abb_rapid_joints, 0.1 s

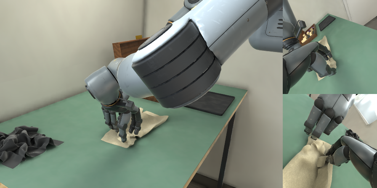R joints 78 14 -127 60 -3 14 92, 515 110 805, 0 -5 -100, 16 99 -5, 0, tips 17 39 123, 24 52 125, 6 47 124, -14 43 56. L joints 17 59 -47 109 86 -53 -58, 423 168 835, -2 -3 -100, -2 100 -3, 40, tips 17 -19 124, 26 -75 124, 6 -75 124, -13 -40 67. Torso joints 761. Base. Camera 42 745 1224, 48 -81 -34, -85 -52 4
T_ROB_R: MoveAbsJ [77.9,13.7,-127.1,60.1,-2.5,14.2,92.1], vmax, fine, tool0;
T_ROB_R: g_MoveTo 0.0;
T_ROB_R: Set_thumb [16.7,38.6,123.5];
T_ROB_R: Set_index [24.0,52.5,124.8];
T_ROB_R: Set_middle [5.6,46.8,124.2];
T_ROB_R: Set_ring [-13.5,42.6,56.1];
T_ROB_L: MoveAbsJ [17.3,59.0,-46.7,109.3,86.1,-52.6,-58.0], vmax, fine, tool0;
T_ROB_L: g_MoveTo 40.0;
T_ROB_L: Set_thumb [16.9,-18.5,123.6];
T_ROB_L: Set_index [26.1,-75.3,124.4];
T_ROB_L: Set_middle [5.6,-74.9,124.3];
T_ROB_L: Set_ring [-13.1,-40.2,66.5];
Set_torso [761.2];
Set_base [0.0,0.0,0.0];

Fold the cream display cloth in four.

T_ROB_R: MoveAbsJ [78.3,13.0,-127.9,58.7,-2.6,16.3,91.5], vmax, fine, tool0;
T_ROB_R: Set_thumb [20.3,66.7,109.8];
T_ROB_R: Set_index [22.8,37.3,117.8];
T_ROB_R: Set_middle [5.6,33.8,116.2];
T_ROB_R: Set_ring [-13.4,42.4,56.4];
T_ROB_L: Set_thumb [16.8,-18.7,123.6];
T_ROB_L: Set_index [26.1,-75.7,124.5];
T_ROB_L: Set_ring [-13.3,-40.2,66.7];
